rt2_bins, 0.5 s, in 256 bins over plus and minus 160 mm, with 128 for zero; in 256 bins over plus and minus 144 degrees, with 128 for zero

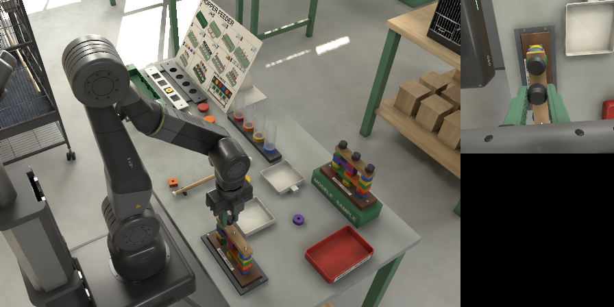R 291 -85 159, 0 0 -100, 100 2 0, 24. Base. Camera -89 -707 1143, 37 60 -71, 86 -51 1

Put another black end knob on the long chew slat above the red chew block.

0 129 128 128 128 128 128 253 128 128 128
